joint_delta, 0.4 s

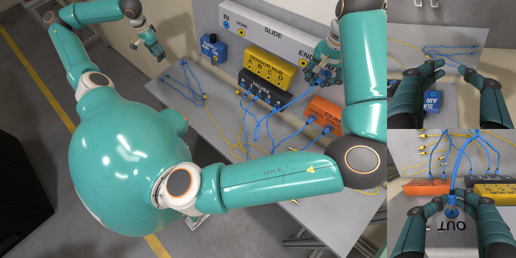R joints 111 69 -71 82 103 -103 -52, 522 -273 1171, 11 0 -99, -4 100 -1, 8, tips 0 -12 145, 12 12 146, -12 13 146. L joints 60 103 -32 130 105 -88 -41, 342 338 1058, 13 0 -99, 0 100 0, 25, tips 0 22 145, 12 -20 147, -12 -20 147. Torso joints 474. Base. Camera 11 -368 1675, 26 44 -86, 72 -68 -13

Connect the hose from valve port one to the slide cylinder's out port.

R497488498478492502488492t500523488i500481491m500480491 L500499500499499499500501t500499500i500500500m500500500 B500500500
